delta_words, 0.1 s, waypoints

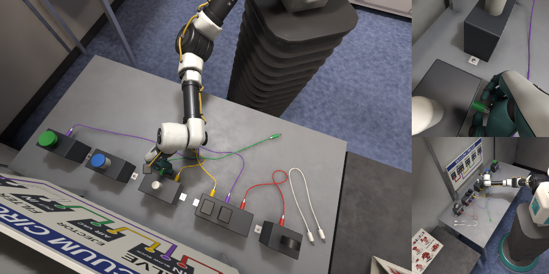R -152 684 121, 19 89 -42, -87 35 34, 12, tips 17 28 107, 17 66 108, 7 44 69, -10 42 60, -22 40 54. Base. Camera 718, 0 94 35, 100 0 0

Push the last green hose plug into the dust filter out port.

R right 30 up 30 away 30 ccw 6 tipleft 1 close 2t500502500i501500500m500500505r500499504l500499504 B500500500
